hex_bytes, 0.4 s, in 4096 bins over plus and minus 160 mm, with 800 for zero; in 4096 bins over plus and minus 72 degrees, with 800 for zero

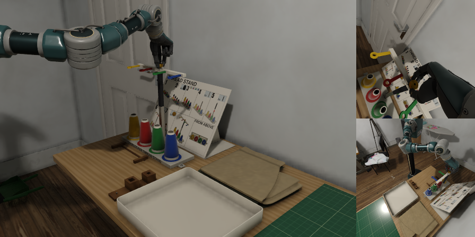R -80 235 1257, 2 100 1, 32 -2 95, 22, tips 14 29 124, 24 66 125, 6 66 126, -9 40 62, -21 40 56. Base. Camera 1384, -1 35 94, 100 2 0

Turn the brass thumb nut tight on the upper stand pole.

81180A80B804804CA2EF28058227F57FF7EA7F57FE7EB7F77FF80C7D97FA7FA7E8800800800
